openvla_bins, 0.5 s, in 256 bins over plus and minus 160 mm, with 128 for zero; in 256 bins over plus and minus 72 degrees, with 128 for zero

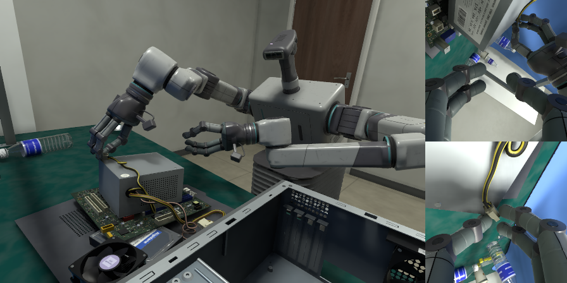R -261 23 569, -56 83 1, -25 -15 -96, 6, tips 0 -13 145, 12 11 146, -12 8 146. L -61 -3 655, -99 11 0, -7 -65 -76, 23, tips 0 21 146, 12 -20 147, -12 -20 147. Camera 355, 5 -95 -31

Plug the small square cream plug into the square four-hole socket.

128 127 129 128 128 128 0 128 155 112 128 105 117 128 110 117 128 128 128 128 128 128 48 128 128 128 128 128 128 128 128 128
